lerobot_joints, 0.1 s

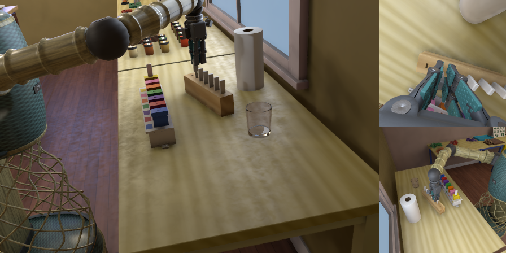R joints 103 15 86 80 102 91 -140, 810 95 148, 0 0 -100, 42 -91 0, 10. Torso joints 553. Camera 802 -1383 604, -3 89 -45, 99 -2 -11
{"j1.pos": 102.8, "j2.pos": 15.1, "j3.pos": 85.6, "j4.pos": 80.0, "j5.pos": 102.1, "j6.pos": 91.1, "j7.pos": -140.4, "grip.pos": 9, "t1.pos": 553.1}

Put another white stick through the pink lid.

{"j1.pos": 105.1, "j2.pos": 14.8, "j3.pos": 86.6, "j4.pos": 78.7, "j5.pos": 103.9, "j6.pos": 93.3, "j7.pos": -141.0, "grip.pos": 6, "t1.pos": 553.1}
